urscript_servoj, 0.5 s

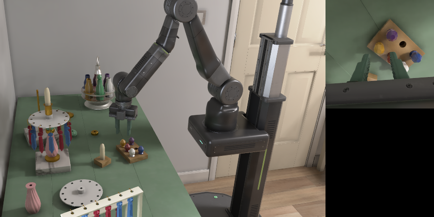R joints -7 42 98 0 41 -55, 508 -11 94, 0 0 -100, -88 47 0, 37. Torso joints 449. Base. Camera 785 1353 867, -28 -86 -43, -96 29 6
servoj([-0.1215, 0.7248, 1.7108, 0.0017, 0.7072, -0.9599])
rq_move(169)
set_torso([0.449])
set_base([0.000, 0.000, 0.0000])

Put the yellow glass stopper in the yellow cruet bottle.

servoj([-0.1195, 0.8274, 1.7164, 0.0018, 0.5979, -0.9621])
